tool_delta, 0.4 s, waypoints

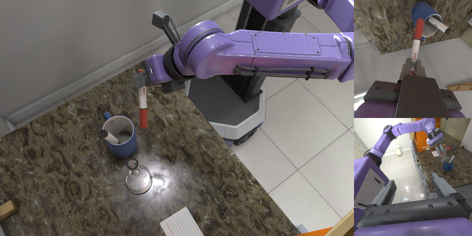R -43 407 740, 48 42 -77, -85 2 -52, 94. L -59 555 364, -57 79 23, -78 -43 -46, 15. Camera 754, 2 90 44, 100 -3 0

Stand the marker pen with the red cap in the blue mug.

R500500500 L515558484477472450486
